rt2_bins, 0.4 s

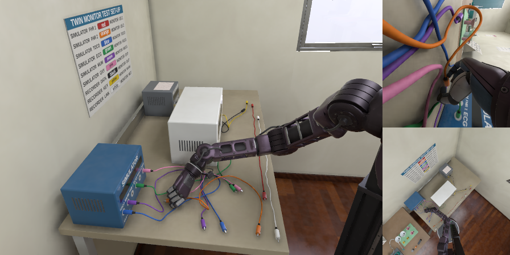R 342 -558 3, 55 -51 -66, 68 73 0, 14, tips 14 21 91, 14 58 91, 5 37 62, -8 34 55, -18 33 50. Base. Camera 691 15 666, -54 -68 -49, -77 64 -4

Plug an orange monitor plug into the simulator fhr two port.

0 128 129 150 128 127 136 210 128 128 128 128 128 128 128 128 128 128 128 128 128 128 128 128 128 128
